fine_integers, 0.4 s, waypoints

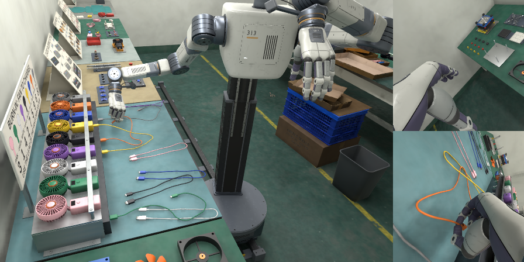R 39 -625 34, 20 -32 -93, 84 54 0, 0, tips 18 38 106, 19 51 107, 7 45 63, -10 43 56, -22 42 51. L 607 -15 498, 0 0 -100, -100 0 0, 96, tips 15 12 123, 21 -106 124, 4 -106 125, -13 -107 122, -28 -104 102. Base. Camera 1285 -321 791, -84 6 -54, 4 100 5
3884,-62550,3437,13396,24513,-2625,0,1814,3788,10625,1950,5069,10739,664,4475,6271,-1004,4257,5590,-2189,4203,5102,60682,-1531,49765,22218,-22198,-5,9600,1511,1199,12309,2106,-10568,12422,400,-10623,12529,-1251,-10687,12155,-2813,-10440,10220,0,0,0

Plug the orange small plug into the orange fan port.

2152,-62497,3195,14920,23728,-2912,54,1868,4753,10140,2132,4113,10106,665,4477,6261,-1049,4211,5635,-2129,4121,5138,60693,-1550,49740,22219,-22198,-7,9600,1511,1198,12309,2106,-10568,12422,400,-10623,12529,-1251,-10687,12156,-2813,-10440,10220,-4,1,3
